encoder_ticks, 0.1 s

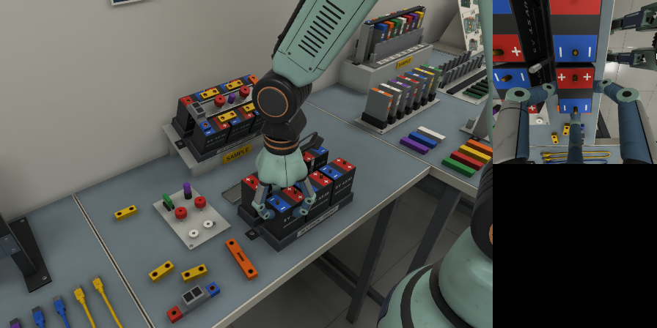R joints -14 11 135 -7 29 -126, 310 69 91, -1 -4 -100, -82 57 -1, 43, tips 0 -32 145, 28 16 146, -20 13 143. Torso joints 289. Base. Camera -11 444 584, 59 -52 -62, -67 -74 -1
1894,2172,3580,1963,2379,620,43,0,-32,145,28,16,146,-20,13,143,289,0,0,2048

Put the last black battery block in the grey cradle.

1892,2173,3579,1960,2381,623,28,0,-15,138,7,0,133,-6,4,136,289,0,0,2048
